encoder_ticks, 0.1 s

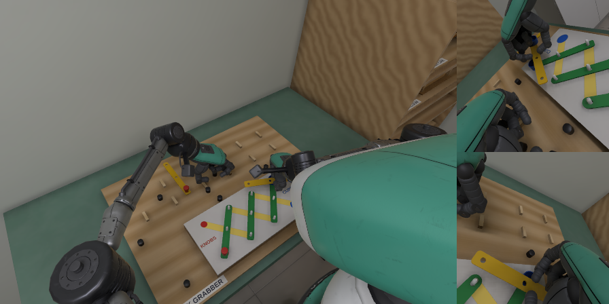R joints 67 59 -69 140 34 -107 100, 419 -188 856, 3 -2 -100, 86 -51 4, 5, tips 18 33 106, 18 60 109, 7 45 63, -10 43 56, -22 42 51. L joints 89 19 -81 72 109 -70 -57, 526 -49 858, -2 0 -100, 25 97 -1, 19, tips 17 -23 106, 17 -71 108, 6 -43 74, -10 -40 66, -21 -39 59. Torso joints 191. Base. Camera 109 220 1502, 54 -41 -73, -59 -81 2
2813,2719,1259,3645,2431,836,3181,5,18,33,106,18,60,109,7,45,63,-10,43,56,-22,42,51,3062,2266,1130,2871,3287,1248,1395,19,17,-23,106,17,-71,108,6,-43,74,-10,-40,66,-21,-39,59,191,0,0,2048

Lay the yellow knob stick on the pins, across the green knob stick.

2918,2662,1154,3640,2507,743,3345,0,18,36,103,19,54,106,7,45,63,-11,43,55,-22,42,51,3062,2285,1136,2853,3284,1255,1395,19,16,-23,107,17,-71,108,6,-43,74,-10,-40,66,-21,-39,59,190,0,0,2048
